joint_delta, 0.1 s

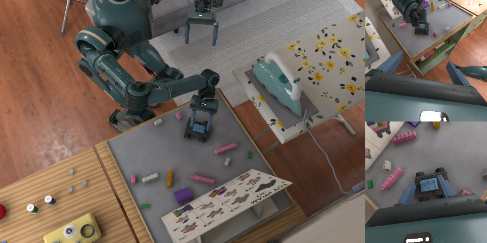R joints 102 24 -111 86 -106 103 134, 542 -222 78, 19 -61 -77, -96 -28 -1, 57. L joints 56 35 -27 134 -99 89 -4, 376 57 215, 33 -70 -63, -94 -22 -25, 110. Torso joints 238. Base. Camera 779 -800 1391, -21 38 -90, 86 51 1

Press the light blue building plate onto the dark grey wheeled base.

R564524470540518467442500 L501499499499500501501500 B500500500
